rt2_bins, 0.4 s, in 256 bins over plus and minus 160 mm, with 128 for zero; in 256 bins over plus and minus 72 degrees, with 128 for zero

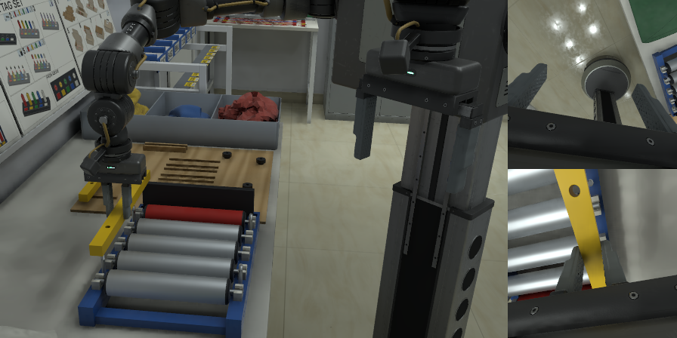R 582 -329 151, 0 0 -100, 68 -74 0, 23. L 564 287 452, 0 0 -100, 0 -100 0, 110. Base. Camera 1097 598 691, -64 -66 -39, -73 68 3

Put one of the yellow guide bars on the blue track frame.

0 138 146 109 128 128 128 254 128 128 128 128 128 128 0 128 128 128
